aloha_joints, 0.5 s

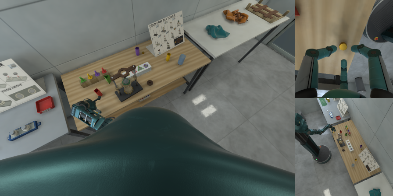R joints -64 30 51 -35 -58 -118, 342 426 58, 0 0 -100, -96 -27 0, 45, tips 0 -31 152, 27 15 152, -27 15 152. Torso joints 770. Base. Camera 91 3 883, 43 2 -90, 6 -100 0
[-1.125, 0.516, 0.897, -0.609, -1.007, -2.064, 0.30, 0.000, -0.031, 0.152, 0.027, 0.015, 0.152, -0.027, 0.015, 0.152, 0.770, 0.000, 0.000, 0.000]

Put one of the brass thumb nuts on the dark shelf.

[-1.122, 0.630, 0.514, -0.744, -0.791, -1.849, 0.30, 0.000, -0.030, 0.153, 0.027, 0.015, 0.153, -0.027, 0.016, 0.153, 0.770, 0.000, 0.000, 0.000]
